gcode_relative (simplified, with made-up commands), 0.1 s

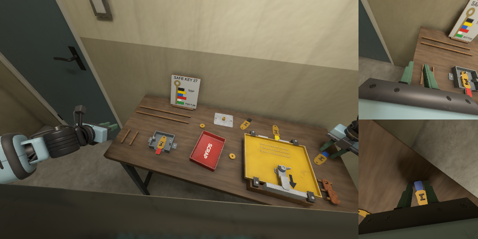R 461 -614 869, -1 0 -100, -81 -59 0, 31. L 473 323 948, 78 -15 -60, -19 -98 -1, 26. Base. Camera 117 6 1421, 66 5 -75, 7 -100 0

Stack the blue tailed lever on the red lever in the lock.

T1 G91 G1 X-0.4 Y-0.1 Z-2.2
